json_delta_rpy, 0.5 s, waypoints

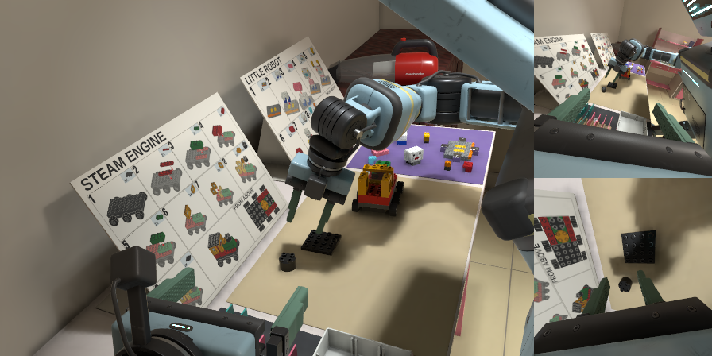R 553 -84 74, 30 11 -95, -93 -20 -32, 48. L 416 306 266, 18 -95 -24, -98 -19 0, 110. Base. Camera 182 586 577, 49 -73 -47, -85 -51 -10

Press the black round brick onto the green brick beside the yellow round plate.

{"right": {"position": {"x": 13.5, "y": 53.9, "z": -21.9}, "rotation": {"roll": 1.8, "pitch": -0.7, "yaw": 0.8}}, "left": {"position": {"x": -0.2, "y": -0.1, "z": 0.2}}, "base": {"forward": -0.1, "left": 0.0, "turn_left": 0.0}}
